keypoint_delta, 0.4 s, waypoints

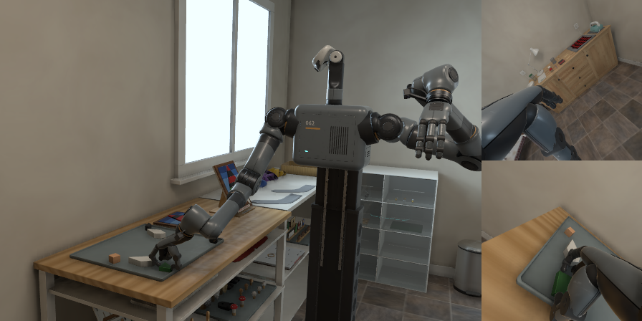R -241 588 1336, -1 100 0, -89 -1 46, 23, tips 17 19 108, 26 73 109, 6 44 68, -13 40 60. L 496 127 1077, 0 100 0, 47 0 88, 96, tips 17 13 122, 29 -106 123, 6 -107 125, -18 -107 121. Base. Camera 603, 0 15 99, 100 -3 0

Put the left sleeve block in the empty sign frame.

R498462506486500506513500493t500503499i500497499m500500497r500501499 L500500500 B500500500
